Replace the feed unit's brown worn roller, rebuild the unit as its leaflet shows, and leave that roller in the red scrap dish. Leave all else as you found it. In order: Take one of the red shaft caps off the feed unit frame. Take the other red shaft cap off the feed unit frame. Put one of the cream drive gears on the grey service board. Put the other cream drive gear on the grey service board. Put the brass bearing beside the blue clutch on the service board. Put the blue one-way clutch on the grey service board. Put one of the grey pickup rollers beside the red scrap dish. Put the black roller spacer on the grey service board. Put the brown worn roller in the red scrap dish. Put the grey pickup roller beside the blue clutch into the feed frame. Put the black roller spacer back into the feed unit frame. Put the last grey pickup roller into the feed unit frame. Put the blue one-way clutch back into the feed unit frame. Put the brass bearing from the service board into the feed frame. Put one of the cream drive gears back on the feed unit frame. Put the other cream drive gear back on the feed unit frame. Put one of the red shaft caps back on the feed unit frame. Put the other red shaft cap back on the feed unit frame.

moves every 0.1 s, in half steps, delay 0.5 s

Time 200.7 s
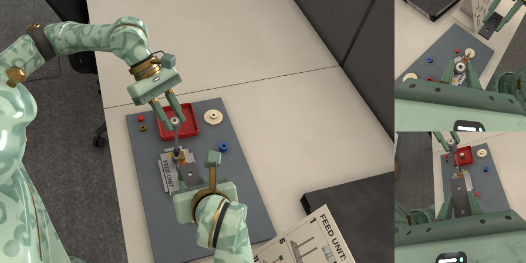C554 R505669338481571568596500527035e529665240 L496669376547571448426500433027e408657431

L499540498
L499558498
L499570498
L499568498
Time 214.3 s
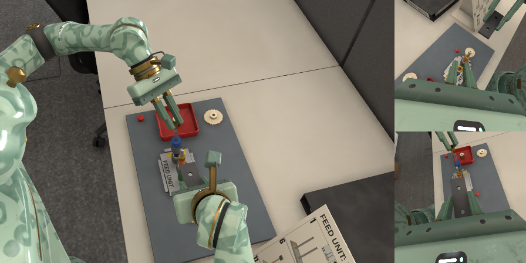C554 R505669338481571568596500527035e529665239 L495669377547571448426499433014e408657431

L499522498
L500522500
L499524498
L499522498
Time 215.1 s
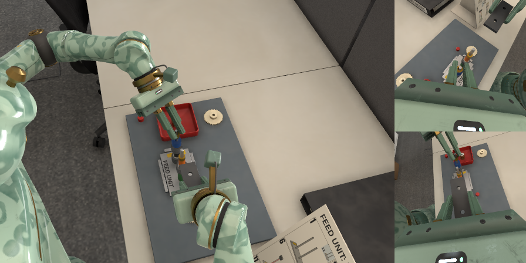C554 R505669338481571568596500527035e529665239 L496679376547571448426500433014e407662430

L500498500500500500515
hold
hold
hold
L494498505
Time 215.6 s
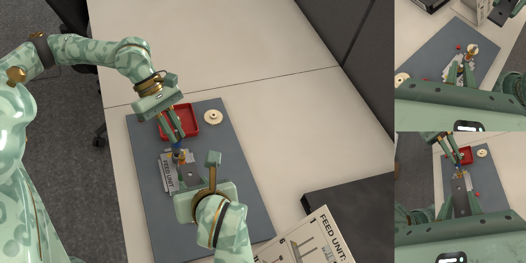C554 R505669338481571568596500527035e529665239 L496681376547571448426500433014e406663430

L483494518
L482496539
L490504560
L506516578500500500506
L522528586
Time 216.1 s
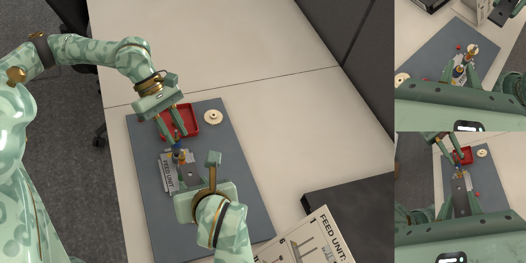C554 R505669338481571568596500527035e529665239 L496681376547571448426500433029e406662430

L536534588
L545536583
R497500510 L553536577
R492502529 L561536574
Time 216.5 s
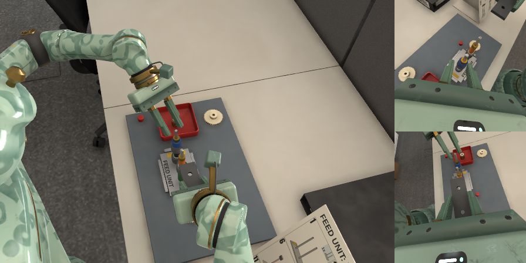C554 R505669338481571568596500527035e529665239 L493681384547571448426500433029e401662431

R485508556 L565538569
R475512584 L563540560
R475510586502502499500 L548540544
R479506568 L527538522
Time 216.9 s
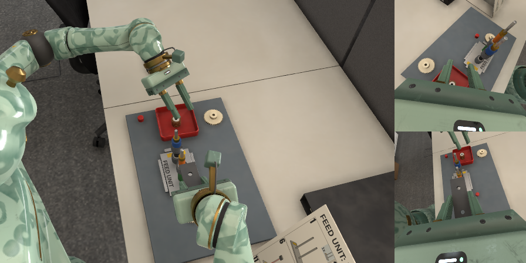C554 R505669338481571568596500527035e529665240 L502689405547571447426499433035e406662430

R487504540 L510526507
R494500515 L503512500
hold
hold
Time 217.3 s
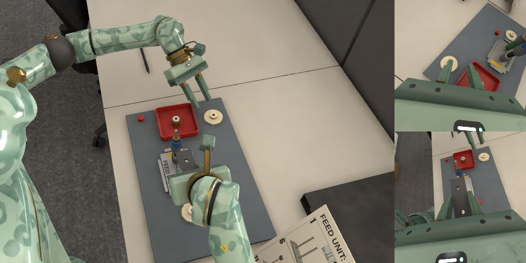C554 R501671352480571567596501527035e531667257 L514697419547570447425499433035e422661425

hold
R494498522
R490498543
R487500550
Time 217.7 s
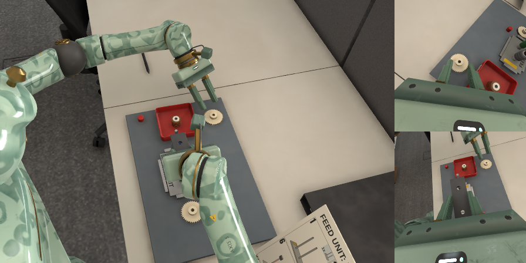C554 R499672360481571568596500527035e530667263 L517702421547571447426499433035e423662423

R488500544
R492504526
R496508511
R498512501
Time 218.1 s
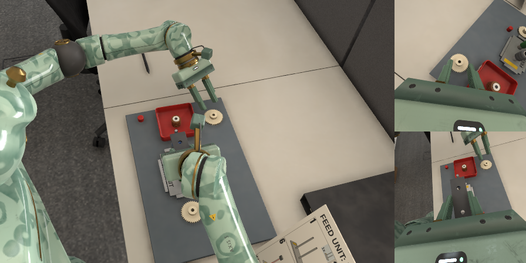C554 R499672363481571568596500527035e530667267 L517702421547571448426500433035e423662423

R499516498
R499518498
R498520501
R500518500
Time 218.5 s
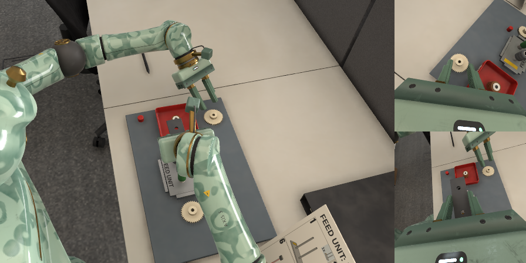C554 R497673371481571568596500527035e529667273 L517702421547571448426500433035e423662423

R500518500
R500516500
R499516498
hold
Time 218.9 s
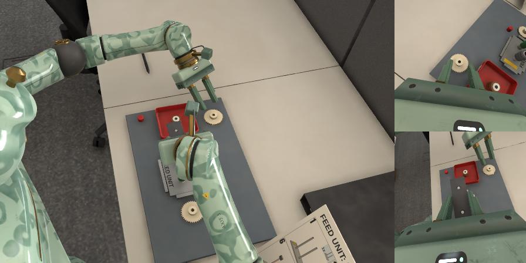C554 R497677371481571568596500527035e528669272 L517702421547571448426500433035e423662423

R498502501
R498500501
hold
R500500500500500500517
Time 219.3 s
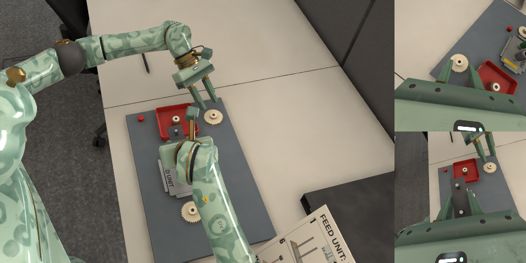C554 R497681371481571568596500526035e528672271 L517702421547571448426500433035e423662423

hold
hold
R497498500
R499498496
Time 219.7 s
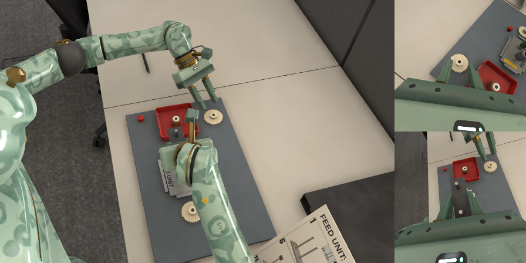C554 R497682371482571568596500527035e528672271 L517702421547571448426500433035e423662423

R504496479
R510494457
R517494427500502500500
R525500406500504500500e498506401
